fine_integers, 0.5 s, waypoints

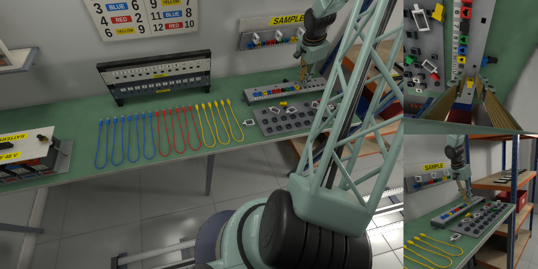R 700 -521 918, 0 -30 -95, 100 2 0, 31. Base. Camera 48 195 1579, 53 -12 -84, -22 -98 0
70023,-52054,91839,20408,20726,-3146,3077,0,0,0

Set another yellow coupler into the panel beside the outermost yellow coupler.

70025,-52048,91834,20405,20729,-3148,1278,0,-10,0
